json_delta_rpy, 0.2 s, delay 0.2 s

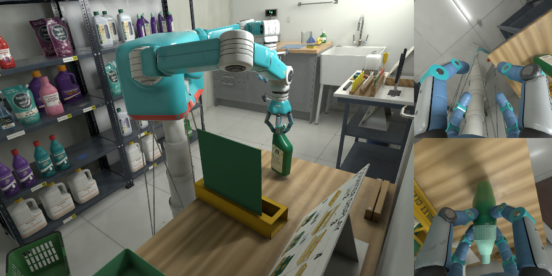R 475 -128 205, 0 0 -100, 99 -12 0, 26, tips 0 -17 122, 21 0 123, 0 22 123, -19 0 122. L 437 159 335, 0 -1 -100, 95 -32 0, 55, tips 0 34 123, 34 0 123, 0 -34 123, -35 0 123. Base. Camera 424 -1109 666, -21 87 -44, 98 19 -8

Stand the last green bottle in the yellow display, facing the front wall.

{"right": {"position": {"x": -0.2, "y": 0.5, "z": 2.5}, "grip": 0.09}}
